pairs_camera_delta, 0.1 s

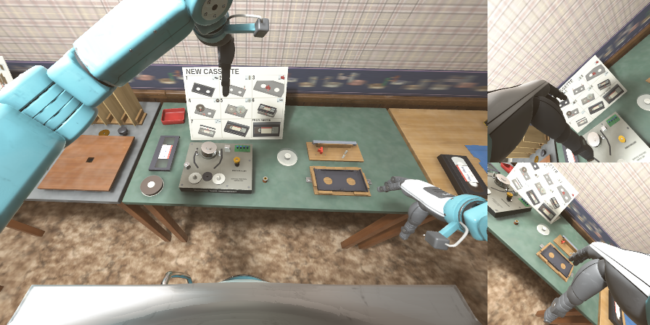R 364 116 482, 0 57 82, 0 -82 57, 96, tips 15 -12 123, 21 106 124, 4 106 125. L -41 -210 483, 0 57 82, 0 82 -57, 72, tips 15 12 123, 16 -105 124, 6 -44 74. Base. Head 0 55. Camera 1429, 0 -58 -82

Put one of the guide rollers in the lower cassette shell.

R: position x=+3 y=+0 z=+2 rotation rx=-0.1 ry=-0.1 rz=+0.1 | L: position x=+3 y=-1 z=+1 rotation rx=-0.1 ry=-0.1 rz=+0.1 grip=-1 thumb thumb_x=+0 thumb_y=+0 thumb_z=+0 index index_x=+0 index_y=+0 index_z=+0 middle middle_x=+0 middle_y=+0 middle_z=+0 | base forward=+11 left=-19 turn_left=-4.4
